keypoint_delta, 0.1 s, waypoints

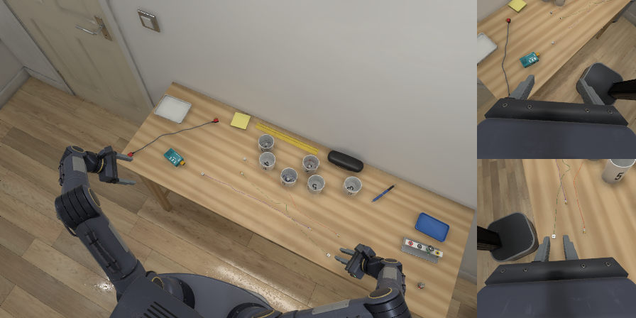R 333 1420 258, -51 77 39, 61 0 79, 26. L -454 1260 546, 60 79 14, 23 0 -97, 88. Camera 1502, -3 91 42, 100 4 0

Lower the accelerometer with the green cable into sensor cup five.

R497528496496498496493498498 L500500500
